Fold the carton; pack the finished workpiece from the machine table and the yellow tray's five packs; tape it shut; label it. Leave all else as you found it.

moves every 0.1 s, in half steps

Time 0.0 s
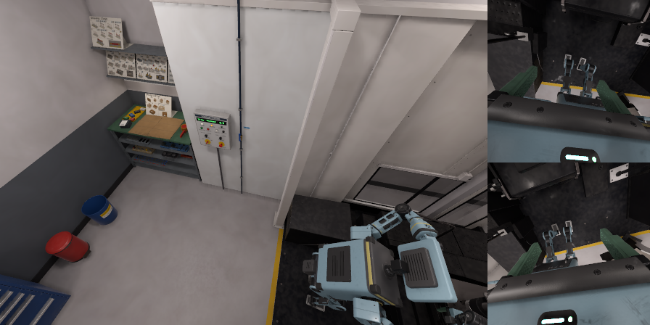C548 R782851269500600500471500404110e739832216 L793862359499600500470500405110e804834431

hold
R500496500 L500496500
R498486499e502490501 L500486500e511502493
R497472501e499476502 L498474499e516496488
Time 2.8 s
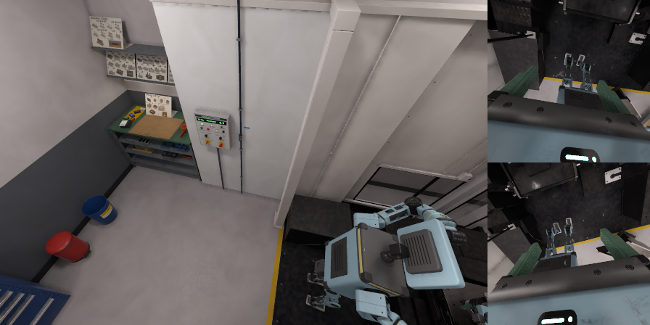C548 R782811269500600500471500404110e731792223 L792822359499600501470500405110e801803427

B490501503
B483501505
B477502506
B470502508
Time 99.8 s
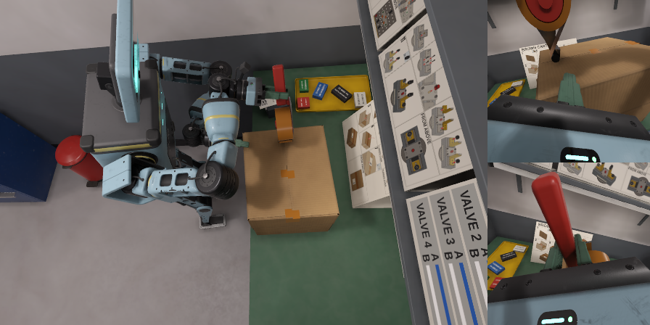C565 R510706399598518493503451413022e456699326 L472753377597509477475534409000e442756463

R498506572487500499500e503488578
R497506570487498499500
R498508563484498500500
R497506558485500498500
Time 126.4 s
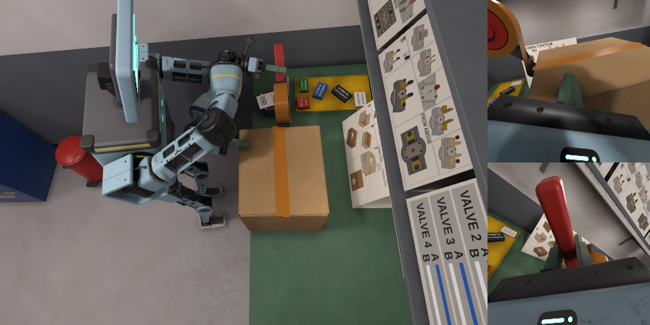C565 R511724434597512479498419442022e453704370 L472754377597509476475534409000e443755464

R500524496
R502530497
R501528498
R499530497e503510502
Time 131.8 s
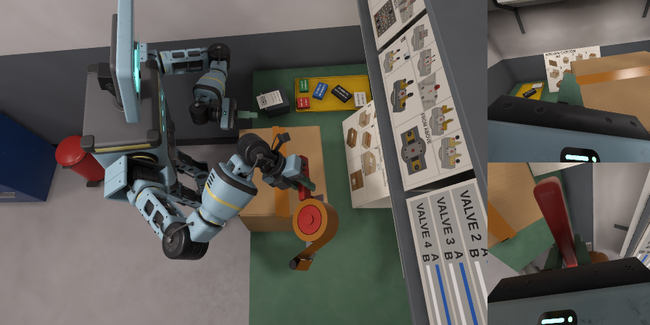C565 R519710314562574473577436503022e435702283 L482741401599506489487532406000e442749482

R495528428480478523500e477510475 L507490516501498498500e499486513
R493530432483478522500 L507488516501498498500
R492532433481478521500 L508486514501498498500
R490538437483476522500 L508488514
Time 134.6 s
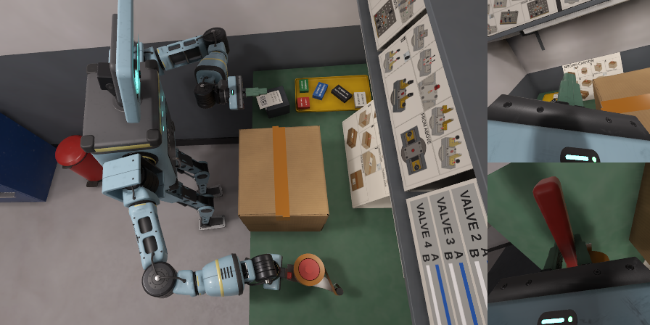C565 R494802266520598496512501599022e408732260 L492720411600505500498546411000e442733487

hold
R500498500502500497500 B499498501
B497493504
B494485507
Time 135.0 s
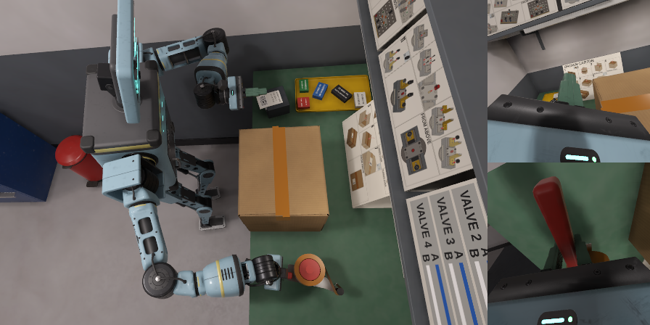C565 R495802266521598497511501599022e409733259 L491721411600505501498546411000e442733486

B491478511
B489472514
B488469516
B487468516
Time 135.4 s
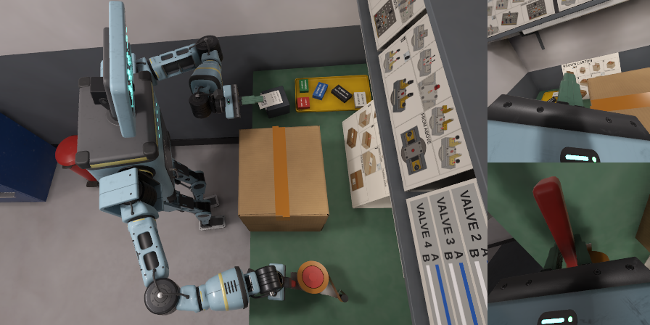C565 R498803258521598498507500600022e411733249 L488720403600505505502546411000e435733478

B488469516
B489472514
B491476512
B493483509
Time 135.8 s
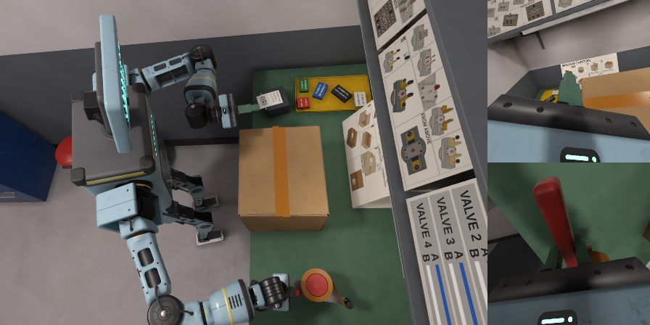C565 R501803251521598499503500600022e415733238 L485720395599505509506546412000e429733467

B496491505
hold
hold
hold
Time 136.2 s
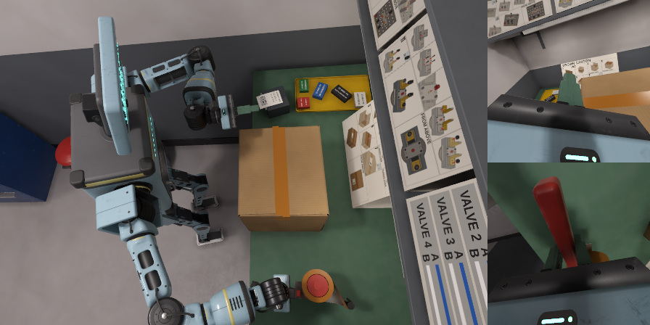C565 R501802251521598499502500600022e416733236 L485720395599505510506546412000e428733465

hold
hold
R500496500
hold
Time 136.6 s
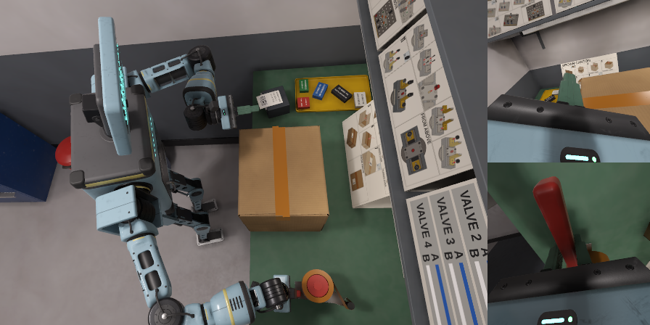C565 R501803251521598499502500600022e416733236 L485720395599505510506546412000e428733466

hold
hold
hold
L478526531491496499500
L457554563480494498500
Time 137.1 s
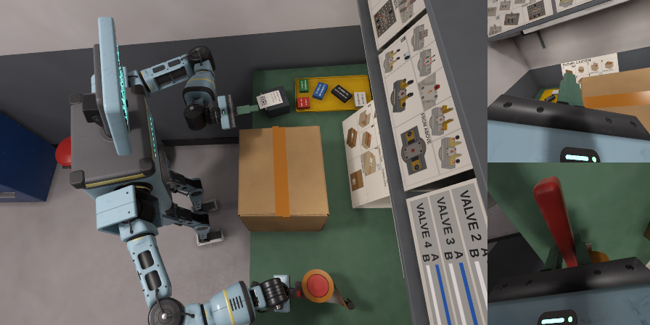C565 R501802250521598499502500600022e416732236 L483722397599505511507544411000e427735467

L453570577476492498500e464560562
L460572574478490499500e461556556
L470580568479486500500e459558548
L478586561481486501500e455558541
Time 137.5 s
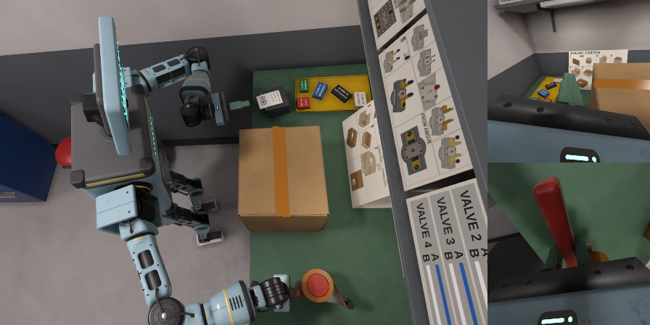C565 R501802251521598499502500600022e416733236 L475736411599506516513530406000e419748480

L485592558488486500500e456554537
L489596556498488499500e458550533
L488596549508490498500e458544529
R500496500 L484598544514492499500e457538526
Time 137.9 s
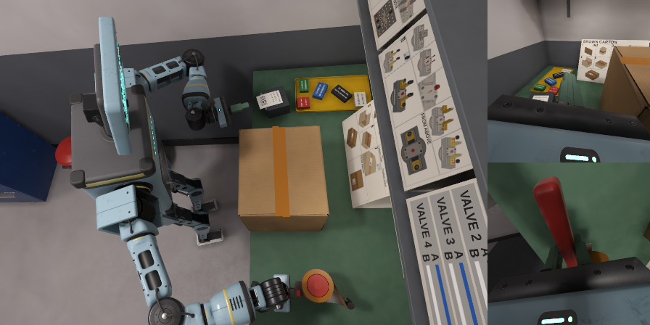C565 R501803251521598499502500600022e416733236 L472759424596506525523526406000e409759487

L477594540520496502500e456528528
L471596539521500503500e455526530
L463592536520504505500e452520532
R499500502 L458588533519508507500e449516533
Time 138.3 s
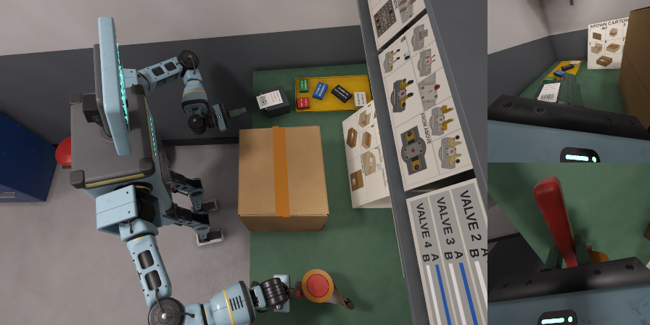C565 R501803251521598499502500600022e416733236 L467777432596504527524538411000e399765493

R499510502499500497500 L456576528517510507500e453508530
R500526500 L461564524514508508500
R503546499 L472544516508506507500
R500564500 L483526509504504505500
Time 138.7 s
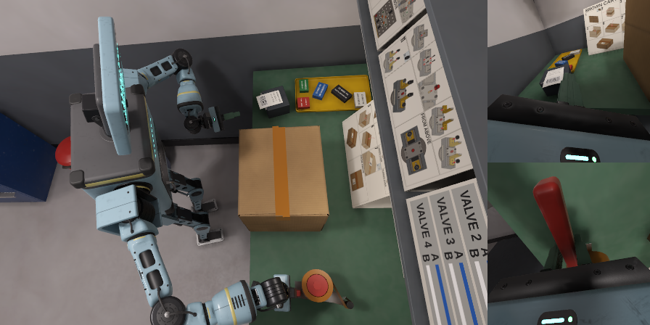C565 R501809251521598499502501600022e417733236 L458793438597506521516549414000e390767499

R500572500499500497500 L493510505
R500570500 L497502501
R501558498
R501542498 L500500500
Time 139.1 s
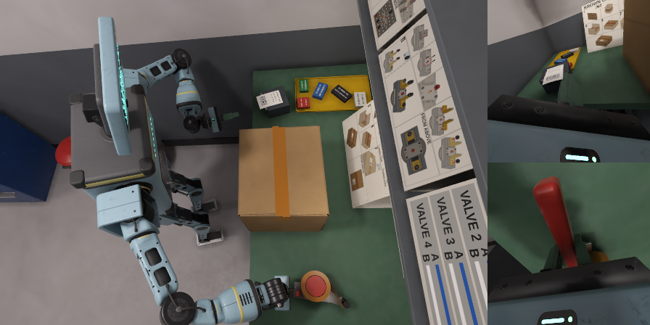C565 R501824251520598498502501600022e422736239 L457795438598507521514550415000e389767499

R500522500
hold
R497500501501500503500
hold
hold
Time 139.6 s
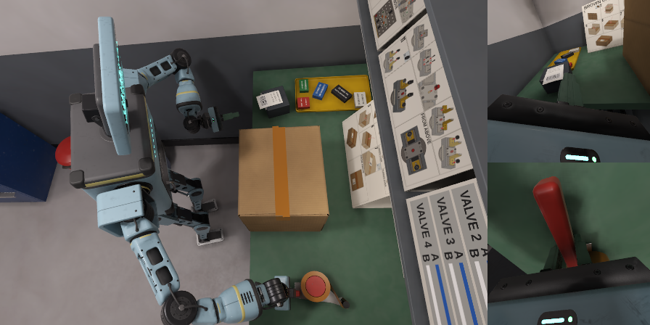C565 R501827251522597498502502600022e422737239 L457795439598507521514550415000e389767499

hold
hold
hold
L502498501
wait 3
R497502501502500504538
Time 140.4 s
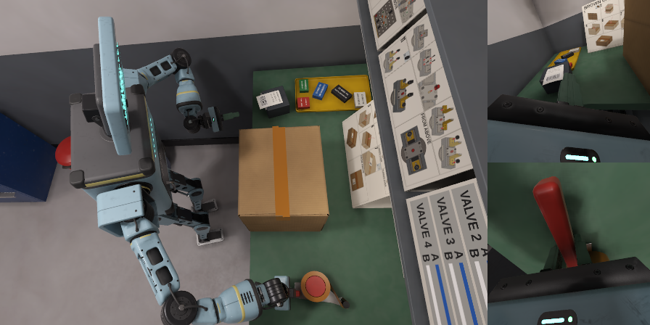C565 R501827251522597498502502600022e422737239 L457795439598507521514550415000e389767499

hold
hold
hold
hold
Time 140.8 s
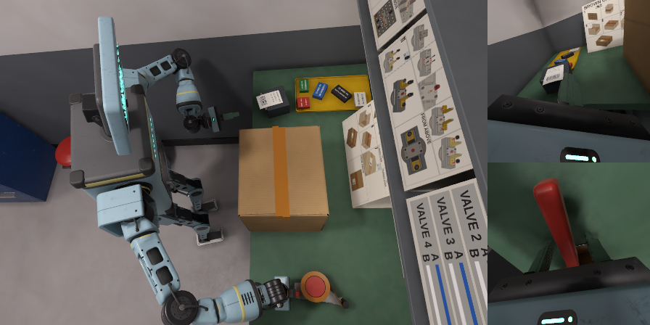C565 R501827251521598499502501600060e422737239 L457795439598507521514550415000e389767499

hold
R500486500
R496464500
R493444500
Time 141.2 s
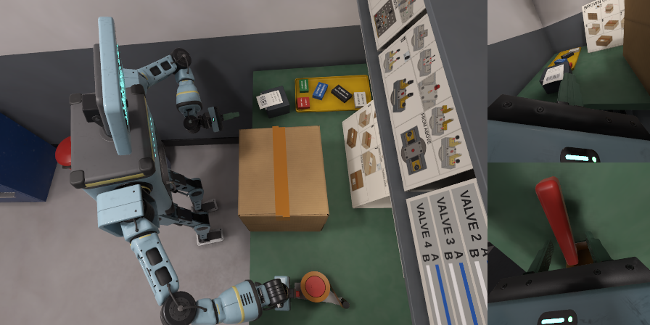C565 R501825251521598499502501600060e421736238 L457795439598507521514550415000e389767499

R492430502
R492422502
R491414499
R493430500
